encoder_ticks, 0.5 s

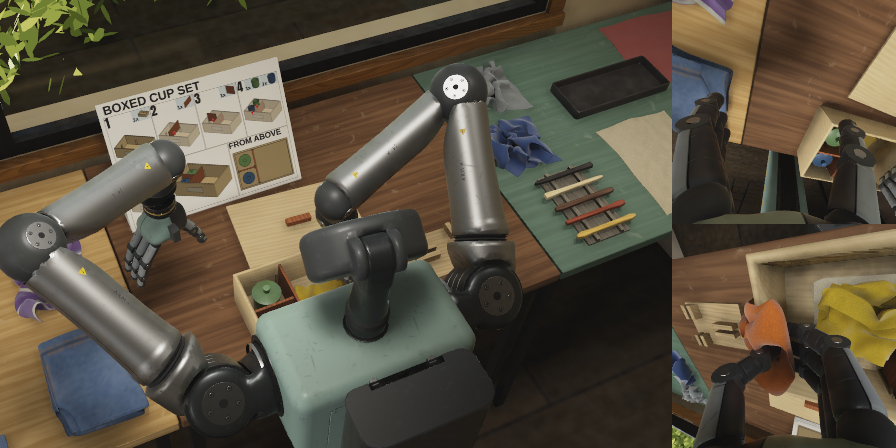R joints 127 17 -121 135 -72 19 106, 359 -174 111, 1 -33 -94, -2 94 -33, 1, tips 0 -12 142, 23 6 145, 0 7 146, -23 6 145. L joints 134 37 -123 115 -71 28 -93, 482 199 196, 1 -1 -100, 23 -97 1, 126, tips 0 76 145, 23 -74 147, 0 -74 147, -23 -74 147. Torso joints 613. Base. Camera -525 382 1554, 55 -30 -78, -42 -91 5
3495,2247,676,3587,1229,2265,3253,1,0,-12,142,23,6,145,0,7,146,-23,6,145,3571,2467,651,3356,1237,2372,985,126,0,76,145,23,-74,147,0,-74,147,-23,-74,147,613,0,0,2048

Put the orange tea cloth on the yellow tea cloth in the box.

3441,2166,687,3542,1233,2246,3300,1,0,-9,141,23,7,145,0,5,145,-23,5,145,3571,2468,651,3356,1237,2372,985,126,0,75,145,23,-74,147,0,-74,147,-23,-73,147,613,0,0,2048
